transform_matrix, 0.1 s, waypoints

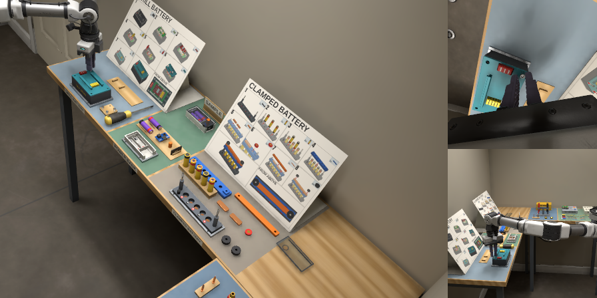R 849 74 74, 0 0 -100, 82 57 0, 13. Base. Camera 144 -1223 1111, 56 46 -69, 74 -65 17
matrix: -0.573 0.820 0.001 0.849 0.820 0.573 -0.001 0.074 -0.001 0.000 -1.000 0.074; gripper: 0.013
base: 0.000 0.000 0.000

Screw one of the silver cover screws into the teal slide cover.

matrix: -0.765 0.644 0.001 0.849 0.644 0.765 0.001 0.074 0.000 0.001 -1.000 0.075
base: -0.001 0.000 0.001
